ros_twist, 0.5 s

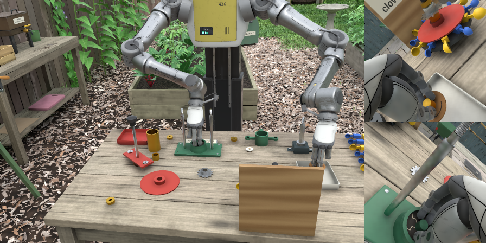R 598 1 50, 0 -4 -100, 100 10 0, 21, tips 15 32 134, 25 69 135, 7 69 135, -11 43 72. L 715 473 70, 1 3 -100, -99 17 0, 8, tips 16 -37 134, 26 -61 135, 7 -62 135, -11 -47 60. Base. Camera 1781 307 754, -86 -27 -44, -26 96 -7

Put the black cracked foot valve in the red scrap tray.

right_twist: {linear: {x: 0.000, y: 0.001, z: 0.000}, angular: {x: 0.00, y: 0.00, z: 0.00}}
right_gripper: {position: 0.008}
right_thumb: {thumb_x: 0.003, thumb_y: 0.014, thumb_z: -0.001}
right_index: {index_x: 0.000, index_y: -0.013, index_z: -0.001}
right_middle: {middle_x: 0.000, middle_y: -0.013, middle_z: 0.000}
right_ring: {ring_x: 0.000, ring_y: 0.000, ring_z: 0.000}
left_twist: {linear: {x: 0.000, y: 0.000, z: 0.000}, angular: {x: 0.00, y: 0.00, z: 0.00}}
left_gripper: {position: 0.000}
left_thumb: {thumb_x: 0.000, thumb_y: 0.000, thumb_z: 0.000}
left_index: {index_x: 0.000, index_y: 0.000, index_z: 0.000}
left_middle: {middle_x: 0.000, middle_y: 0.000, middle_z: 0.000}
left_ring: {ring_x: 0.000, ring_y: 0.000, ring_z: 0.000}
cmd_vel: {linear: {x: 0.000, y: 0.000}, angular: {z: 0.000}}
